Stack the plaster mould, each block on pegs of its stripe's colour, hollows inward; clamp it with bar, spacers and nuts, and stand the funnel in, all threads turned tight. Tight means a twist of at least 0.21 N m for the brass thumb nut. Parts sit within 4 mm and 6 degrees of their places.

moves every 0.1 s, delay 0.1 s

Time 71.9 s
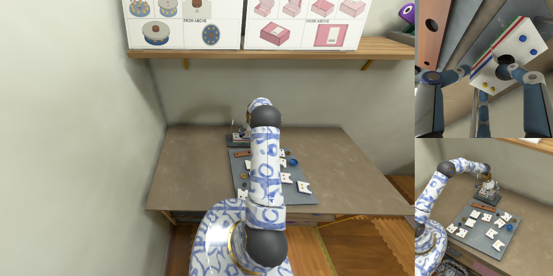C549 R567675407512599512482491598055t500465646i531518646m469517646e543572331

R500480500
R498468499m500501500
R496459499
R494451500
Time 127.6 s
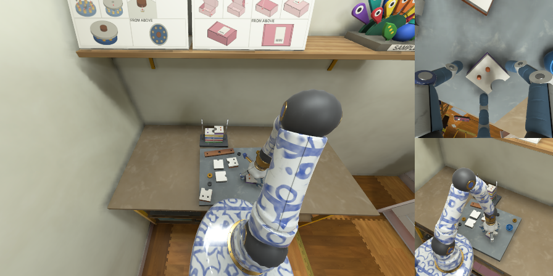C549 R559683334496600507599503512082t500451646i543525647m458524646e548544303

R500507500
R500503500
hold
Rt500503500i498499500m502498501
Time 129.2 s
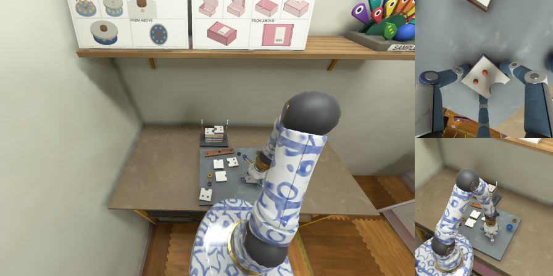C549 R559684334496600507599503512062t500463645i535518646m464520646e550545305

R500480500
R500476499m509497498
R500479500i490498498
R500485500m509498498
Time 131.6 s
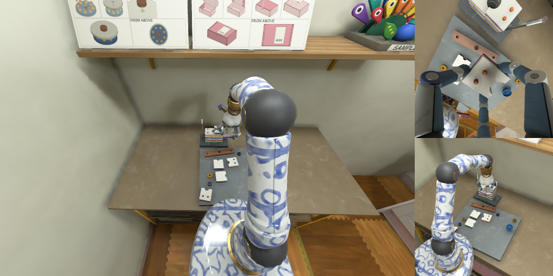C549 R525637381496600505599503516062t500464646i536518646m465520646e527543301

R469488544501499500500
R469496544
R469504542501499500500t500501500
R473518533
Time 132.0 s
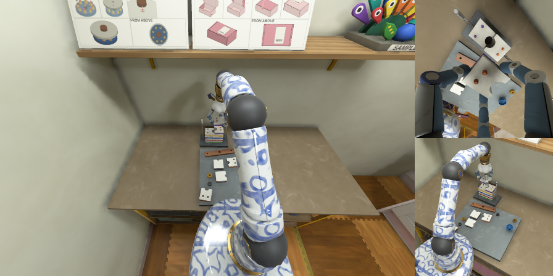C549 R512634399497600505599502517062t500464646i536518646m465520646e521554315

R477531523501499500500i490499499
R484540513
R489541506i490499498
R492533501i490498498
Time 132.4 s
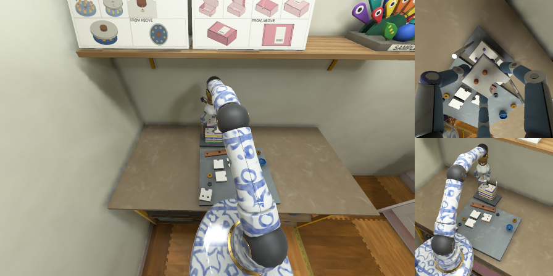C549 R503647408497600505598502518062t500464646i536518647m465520646e516567325

R495522500
R498511500i491499498
hold
R500499500i490499498m510499498
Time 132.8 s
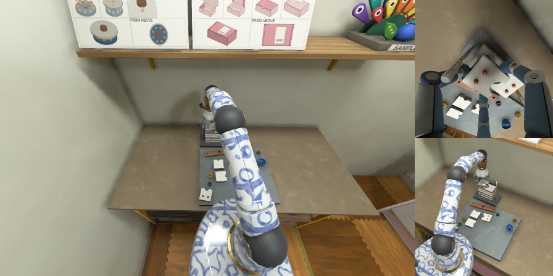C549 R501656408497600505598502518062t500464646i536518646m465520646e515571327

Ri490498498
hold
Ri490499498
R499500501
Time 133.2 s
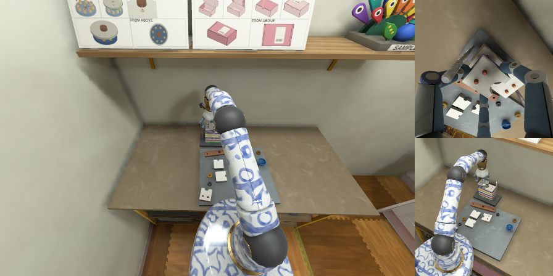C549 R501655408497600505598502518062t500464646i536518646m465520646e515571327

R496502503499501501500m510498498
R495506504498501501500
R498510503
R501511501
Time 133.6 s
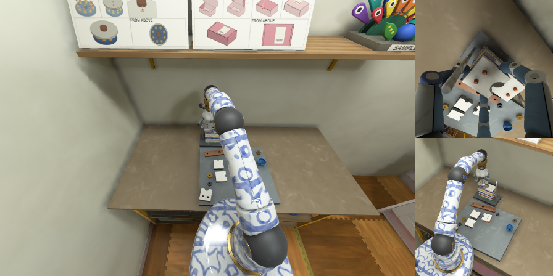C549 R500657409496600504598503517062t500464646i536518646m465520646e515573329

R503510500
R503508501
R502506501
R501505500
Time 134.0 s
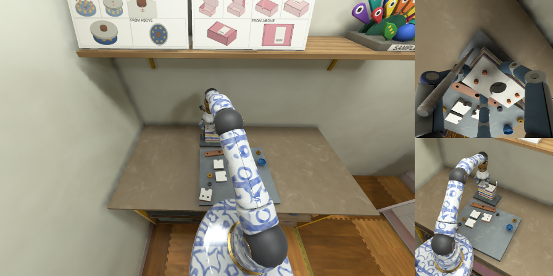C549 R501661410496600503598503517062t500464646i536518646m465520646e515576330

R500506499
R500506499
hold
Ri490500499
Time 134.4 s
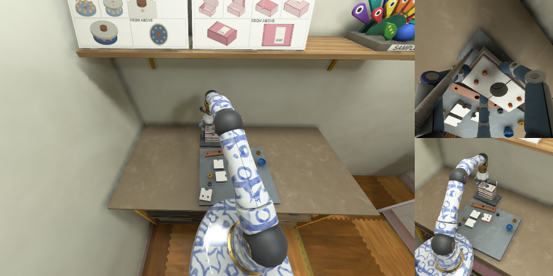C549 R501664410496600504598503517062t500464646i536518646m465520646e515576331

hold
Rm510497498
Ri495500500m505499500
Rt500499500i500499500m500500501
Ri501500500m499501500
Rt500498500i501501500m499501500
Rt500497500i501502499m498501499
Rt500497500i502502500m498502500
Rt500496500i503502500m497502500
Rt500496500i502501500m499501500
R500500500t500496500i500501500
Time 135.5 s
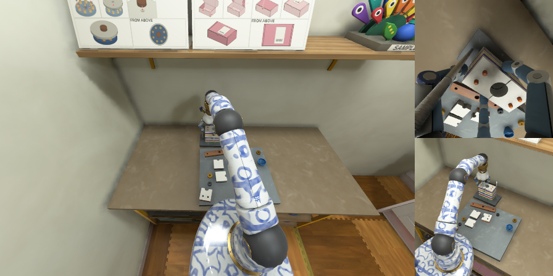C549 R501664410496600504598503517071t500459646i540521646m461522647e515576331

Ri499501500
Rt500498501
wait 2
R501490500
R501479500
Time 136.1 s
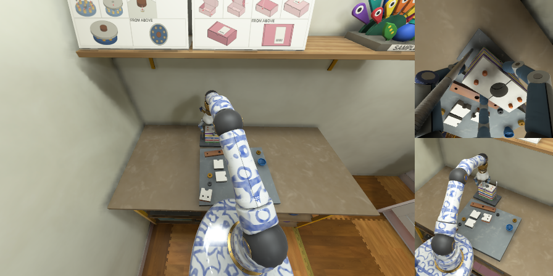C549 R501664410496600504598503517074t500455647i539522646m461522646e515576331

R504466498
R508457496
R512451494
R515449490500499500500t500497500i502502500m498501500
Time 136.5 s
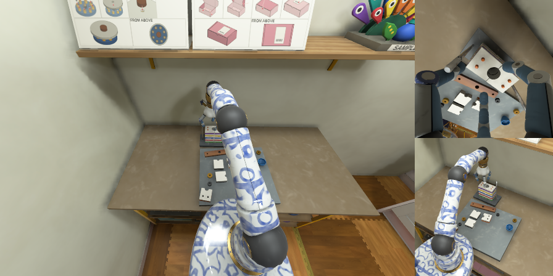C549 R503648409496600504598503517073t500455647i539522646m461522646e516571328

R520460478499496499500t500496500i503502500m497502500
R525473465499492498500
R528491457499490498500
R529507454499488498500
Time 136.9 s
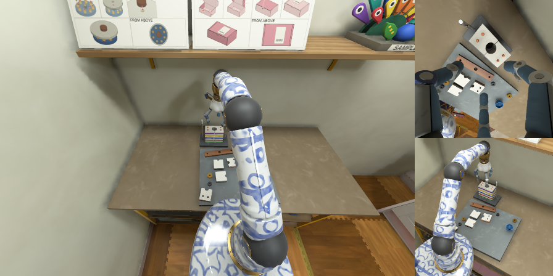C549 R514634396497600504596502526080t500452647i542524646m459524646e522553314

R527521456499487497500
R525530459498487497500
R521538464498488497500
R520544468499488498500
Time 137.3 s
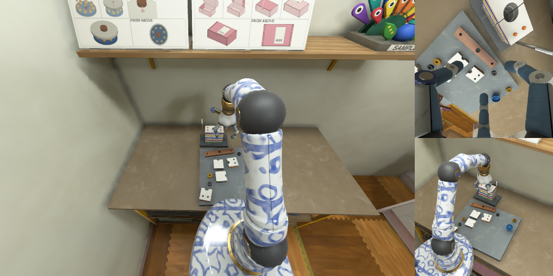C549 R523643380500600503591499542080t500452647i542524646m459524646e525546306

R518546470499489498500
R517545471499489498500
R516543473498489498500
R516541474499490498500
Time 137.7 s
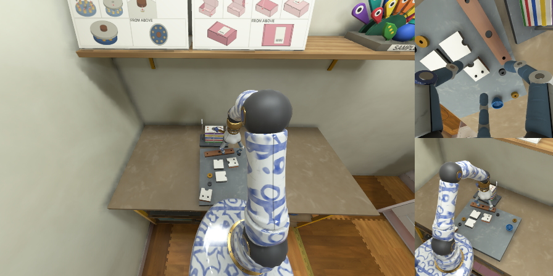C549 R531663367502600502582497557080t500452647i542524646m459524646e528545305

R512530481499492498500
R508520487499495499500
R504510493
R501503497500499500500
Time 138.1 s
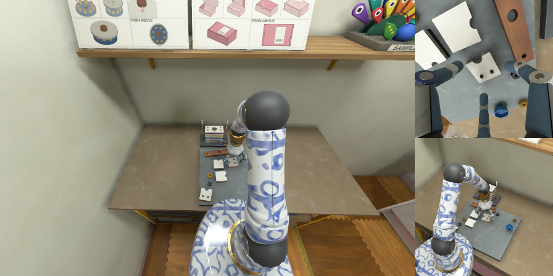C549 R536674360504600500576497565080t500452647i542524646m459524646e529548309

hold
hold
hold
hold
R501506501
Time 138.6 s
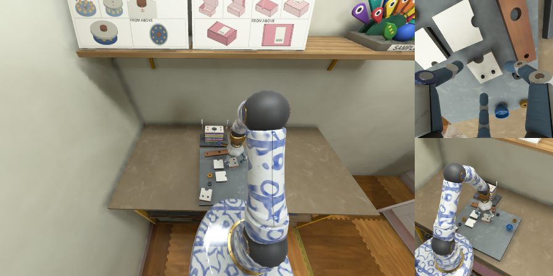C549 R536675360504600501576497565080t500452647i542524646m459524646e529548309

R501513501500501500500
R501517501
R500517500
R500516500
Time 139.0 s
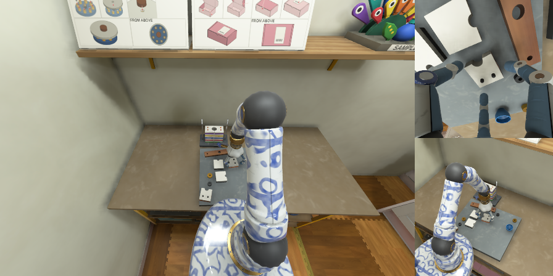C549 R536680360504600500576497565080t500452647i542524646m459524646e529551314

R500512500
R501507500
hold
hold
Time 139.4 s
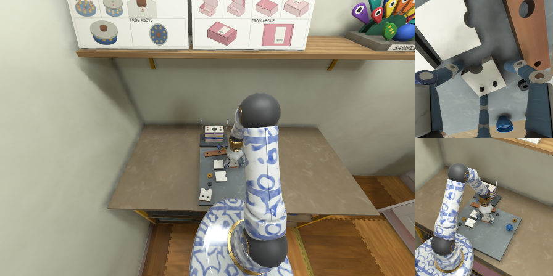C549 R536684360504600500576497564080t500452647i542524646m459524646e529553316

Rt500503500i497499500m502498500
Rt500508500i493496500m507496500
Rt500502500i498499500m502499500
Rt500505499i493496499m507496499
Rt500508498i490494498m510494498
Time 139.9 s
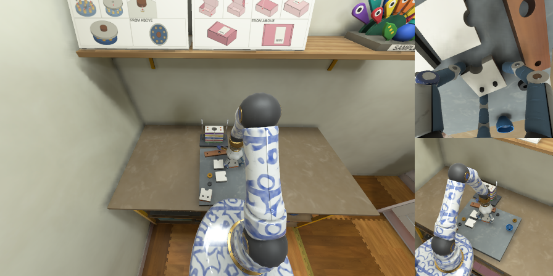C549 R536684360504600501576497564071t500456647i538522646m462522647e529553316

hold
Rt500508499
R500494500
R500487500m508494498
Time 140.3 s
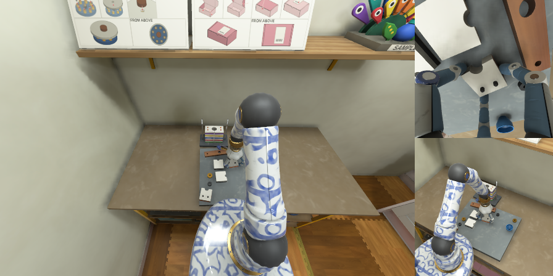C549 R536684360504600501576497564064t500458646i533519646m465521646e529553316

R500480499
R500477499
R500479500
R500485501
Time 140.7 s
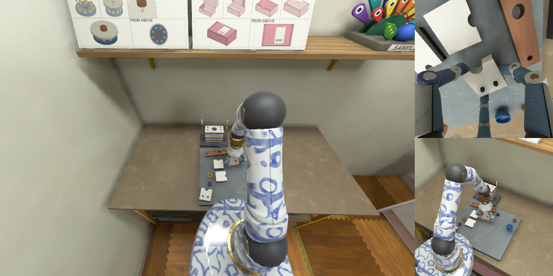C549 R536677360504600501576497565064t500459646i533519646m465521646e529549311

R500492500m507493499
hold
hold
hold
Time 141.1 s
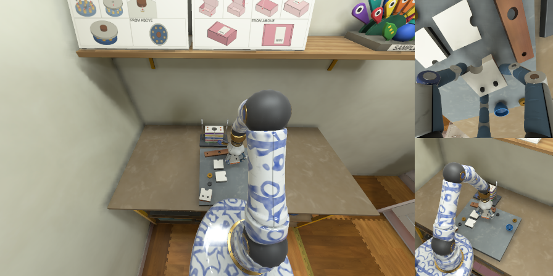C549 R536673360504600501576497564064t500459646i533519646m465521646e530547308

R498493504
R495484509500501500500
R492472515500502500500
R491463519500503500500
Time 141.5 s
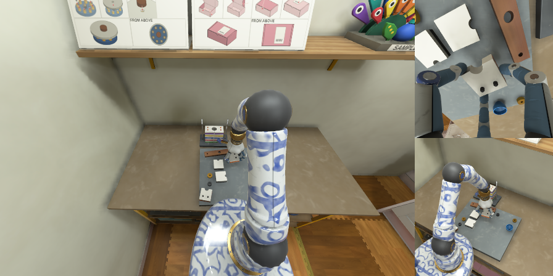C549 R535670362504600500577497564064t500458646i533519646m465521646e529546307

R490458522500504500500i494497499m507492498
R488457523500504499500
R487456526501504499500
R486458526501504500500
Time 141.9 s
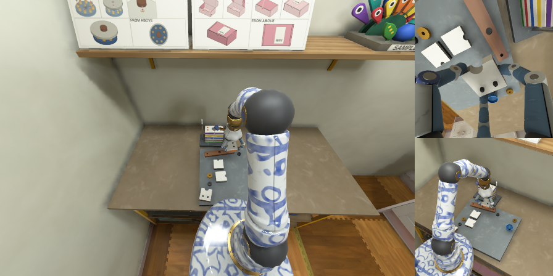C549 R530651372505600500580496560064t500458646i532519646m464520646e527544303

R485462530500504500500
R483468535500504500500
R480477541500504500500
R478485544500504500500
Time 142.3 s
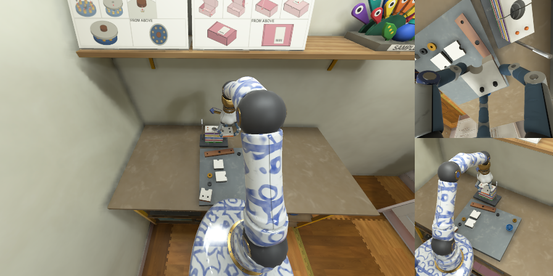C549 R524637384505600500583496555064t500458647i532519646m464520646e525547307

R477494546501504500500
R479503545501504500500
R486518537501503501500
R493532528501502501500i496497499
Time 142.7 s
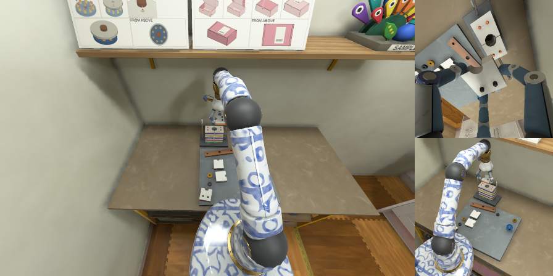C549 R514634404505600500587496550064t500458647i532519646m464520646e520566325

R501539515
R506539505
R507531500
R505522500
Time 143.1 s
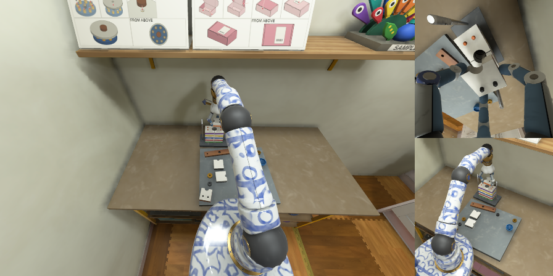C549 R514648410505600500587496548064t500458647i532519646m464520646e520572330

R502511500
hold
hold
hold
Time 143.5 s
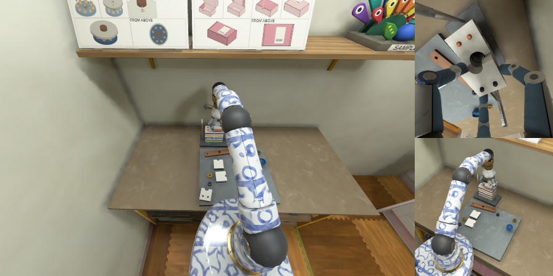C549 R515654410504600501587496549064t500458647i532519646m464520646e520573330

R503503500500499500500
R505506500500498500500
R504507500i497496500m508493498
R502506500
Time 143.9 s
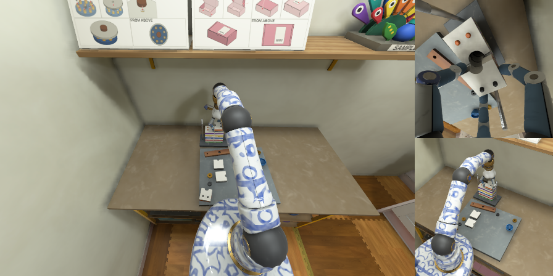C549 R516655410504600501587496550064t500458647i532519646m464520646e521573330

R500506500
R500506500
R500504500
hold
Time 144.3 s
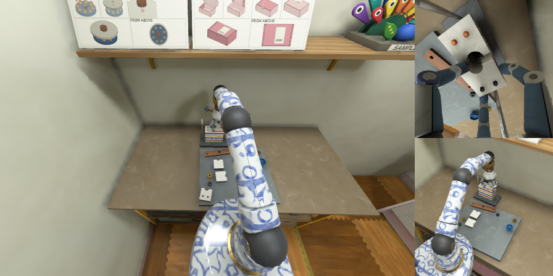C549 R517658410504600501586496550064t500458647i533518646m465520646e521574331

hold
Rt500504499i498499499m504496499
Rt500501500i500500501m500500501
Rt500499500i501500500m499500500
Rt500498500i502501500m499501500
Rt500498500i502501500m498501500
Rt500497500i503502500m497501500
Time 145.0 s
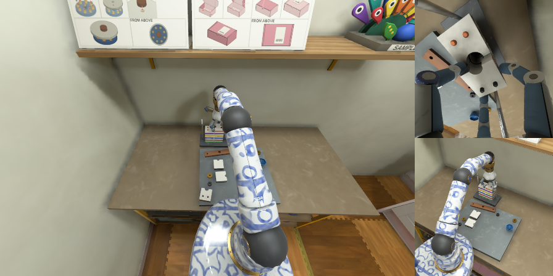C549 R517658410504600501586496550068t500456647i534519646m463522647e521574331

Rt500496500i503502500m497501500
Rt500496500
Rt500497500
hold
R500500500
Rt500501500
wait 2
R500491500t500501500
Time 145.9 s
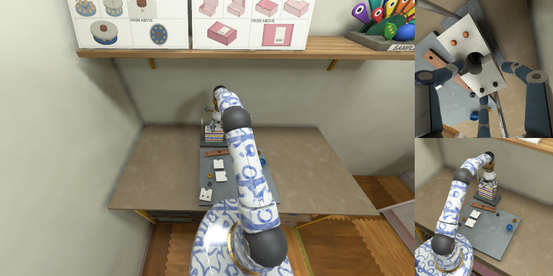C549 R517659410504600501586496550075t500452646i538521647m460523647e521574331

R499480500
R495467500t500502500i502502500
R491459499t500499500i505503500m497502500
R486454493499498500500t500498500i505503500
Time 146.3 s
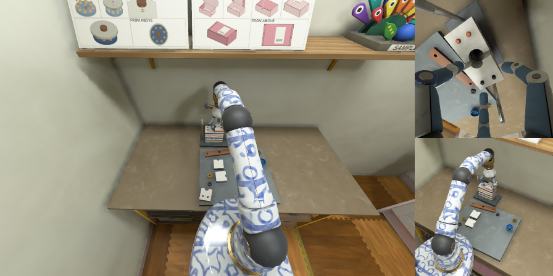C549 R516651410504600501586496550075t500453646i538521646m460523647e521572330

R483456484499495500500
R481470469499491501500
R480487455498487502500
R481500449498484502500
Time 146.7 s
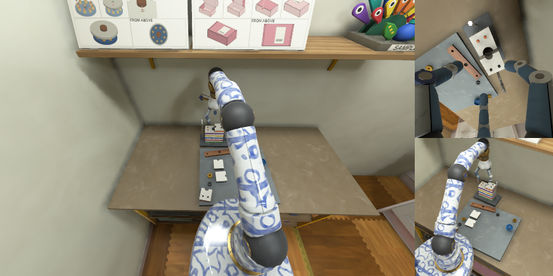C549 R509634403504600501583497556081t500451646i542524646m458524647e519563322

R481508448498484501500
R482514450499484501500
R482518451499484502500
R483521451498484502500
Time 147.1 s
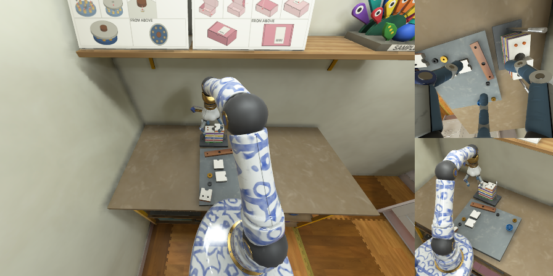C549 R501637381502600500567499574082t500451646i543524646m458524647e519548306

R483524452498484502500
R483525453498484502500
R483525453499484502500
R484524453499484502500
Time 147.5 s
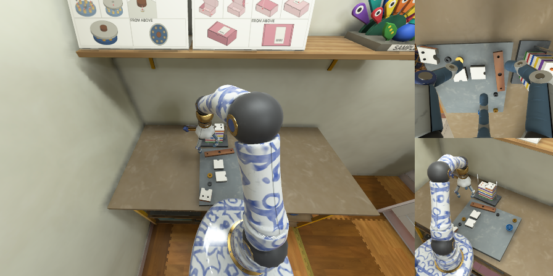C549 R494647361499600498548502588082t500451646i543524646m458524647e519542297

R483524453499484502500
R483524454499485502500
R484525454499485502500
R483525453499484503500
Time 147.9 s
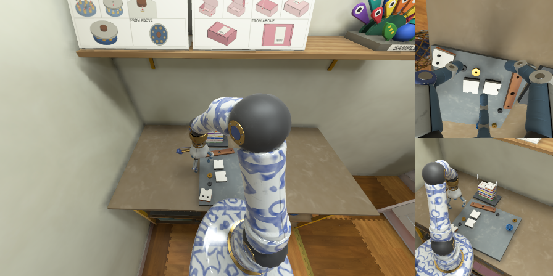C549 R486659338497600497523503597082t500451646i543524646m458524647e518539290

R483525453500484503500
R484523456500485502500
R485521459500486502500
R489516469499490502500
